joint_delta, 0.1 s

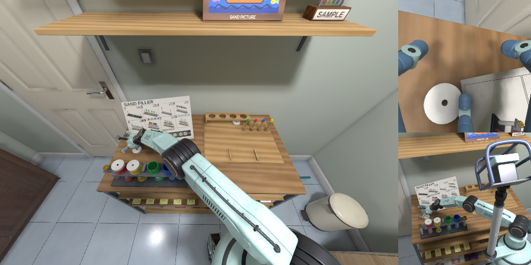R joints -45 79 42 61 17 14, 546 667 63, 30 71 -64, 92 -39 0, 94, tips 0 -55 147, 48 27 147, -48 28 146. Torso joints 320. Base. Head 0 50. Camera 45 210 768, 64 0 -76, 0 -100 0

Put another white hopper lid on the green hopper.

R495488534561487439501t500500500i500500500m500500500 B500500500 E499500
